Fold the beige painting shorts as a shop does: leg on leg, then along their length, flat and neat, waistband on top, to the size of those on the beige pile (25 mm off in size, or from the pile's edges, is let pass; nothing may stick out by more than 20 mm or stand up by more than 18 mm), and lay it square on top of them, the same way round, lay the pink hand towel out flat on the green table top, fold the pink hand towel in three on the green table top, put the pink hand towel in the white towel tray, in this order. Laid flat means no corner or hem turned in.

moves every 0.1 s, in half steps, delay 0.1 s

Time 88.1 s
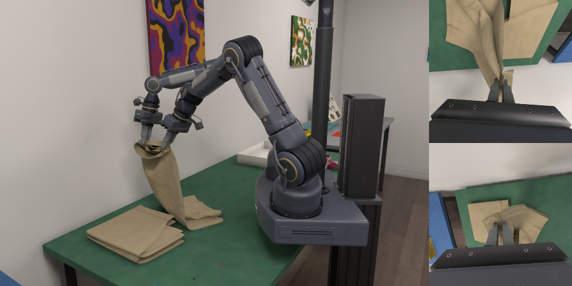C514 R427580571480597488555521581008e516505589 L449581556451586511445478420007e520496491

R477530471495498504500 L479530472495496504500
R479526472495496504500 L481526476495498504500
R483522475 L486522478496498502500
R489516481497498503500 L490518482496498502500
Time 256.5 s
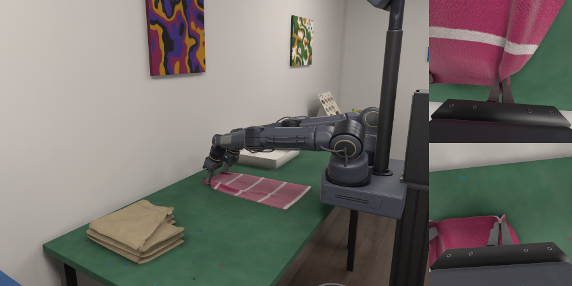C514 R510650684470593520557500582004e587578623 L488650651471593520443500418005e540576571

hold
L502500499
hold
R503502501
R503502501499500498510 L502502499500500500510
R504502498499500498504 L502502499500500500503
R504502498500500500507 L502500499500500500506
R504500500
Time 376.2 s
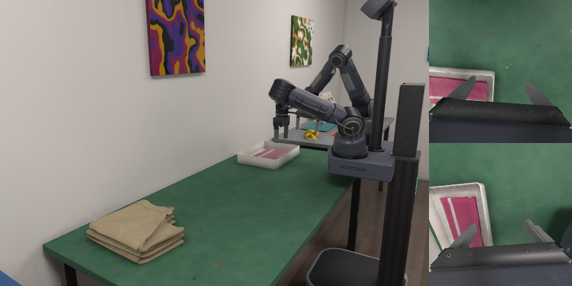C514 R637607745494600504583507444108e660498686 L588607688500600501443500418110e572533614

R503496501 L503496488
hold
hold
hold
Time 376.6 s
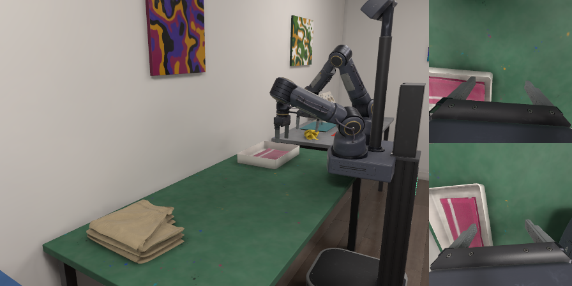C514 R638607746494600504583507444108e660498686 L588607686500600501444500417110e573532610

hold
hold
hold
hold
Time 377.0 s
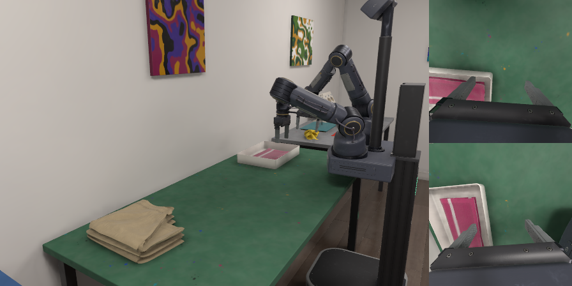C514 R638607746494600504583507444108e660498686 L588607686500600500444500417110e573532610

hold
hold
hold
hold
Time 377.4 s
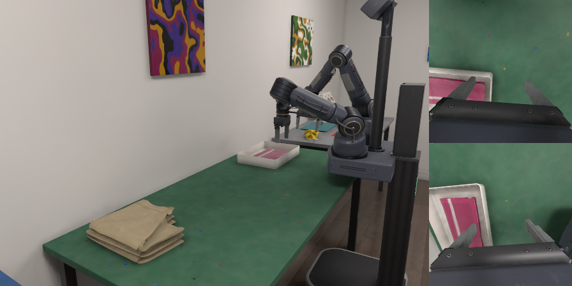C514 R638607746494600504583507444108e660498686 L588607686500600500444500417110e573532610

done
